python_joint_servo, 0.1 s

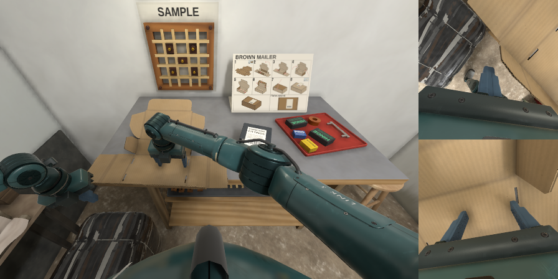R joints 68 -19 -77 44 52 -84 64, 513 140 866, 17 -1 -99, -5 -100 0, 85. L joints 47 86 -71 118 76 -56 61, 371 368 867, 22 -14 -97, 44 -87 22, 0. Torso joints 416. Base. Head 0 42. Camera 110 -1 1351, 74 0 -67, 0 -100 0
right.servo_j([1.183, -0.330, -1.335, 0.765, 0.905, -1.472, 1.119])
right.gripper.move(0.085)
left.servo_j([0.828, 1.509, -1.236, 2.062, 1.326, -0.977, 1.073])
left.gripper.move(0.000)
torso.move(0.416)
base.move(0.000, 0.000, 0.000)
head.move(-0.001, 0.735)

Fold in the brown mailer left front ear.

right.servo_j([1.165, -0.345, -1.347, 0.720, 0.905, -1.442, 1.090])
right.gripper.move(0.086)
left.servo_j([0.828, 1.500, -1.236, 2.050, 1.328, -0.979, 1.068])
torso.move(0.415)
